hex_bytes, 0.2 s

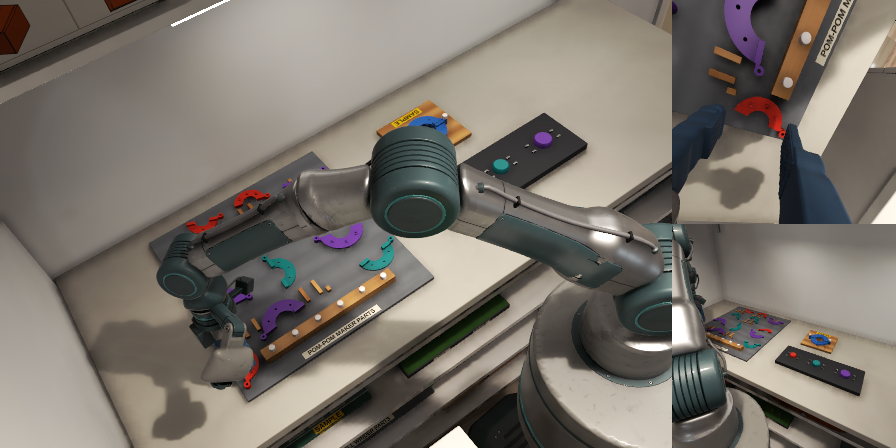R -270 1010 499, 14 98 -17, 63 -22 -75, 64. Base. Camera 1074, -9 78 61, 99 11 0

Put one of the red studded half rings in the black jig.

80380182E800800800497800800800
